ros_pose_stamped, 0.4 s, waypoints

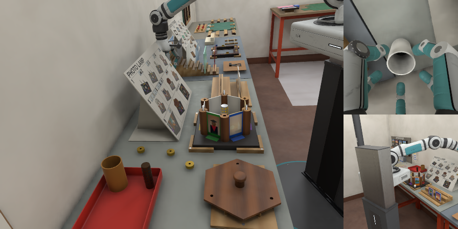R 630 -453 106, 0 0 -100, 100 -10 0, 73, tips 0 -45 147, 43 -14 147, 26 36 147, -26 36 147, -43 -14 147. Base. Camera 747 788 502, -8 -87 -48, -98 16 -12
pose: {position: {x: 0.6300, y: -0.4532, z: 0.1065}, orientation: {x: 0.741, y: 0.671, z: 0.000, w: 0.000}}
gripper: {position: 0.0735}
thumb: {thumb_x: 0.0000, thumb_y: -0.0447, thumb_z: 0.1468}
index: {index_x: 0.0428, index_y: -0.0138, index_z: 0.1469}
middle: {middle_x: 0.0263, middle_y: 0.0364, middle_z: 0.1465}
ring: {ring_x: -0.0262, ring_y: 0.0360, ring_z: 0.1470}
little: {little_x: -0.0428, little_y: -0.0138, little_z: 0.1469}
base: {forward: 0.0000, left: 0.0000, turn_left: 0.000}

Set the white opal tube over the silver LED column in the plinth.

pose: {position: {x: 0.6303, y: -0.4526, z: 0.0815}, orientation: {x: 0.741, y: 0.671, z: 0.000, w: 0.001}}
gripper: {position: 0.0530}
thumb: {thumb_x: 0.0000, thumb_y: -0.0328, thumb_z: 0.1468}
index: {index_x: 0.0313, index_y: -0.0106, index_z: 0.1469}
middle: {middle_x: 0.0199, middle_y: 0.0275, middle_z: 0.1465}
ring: {ring_x: -0.0193, ring_y: 0.0256, ring_z: 0.1470}
little: {little_x: -0.0312, little_y: -0.0106, little_z: 0.1469}
base: {forward: 0.0001, left: 0.0001, turn_left: 0.000}
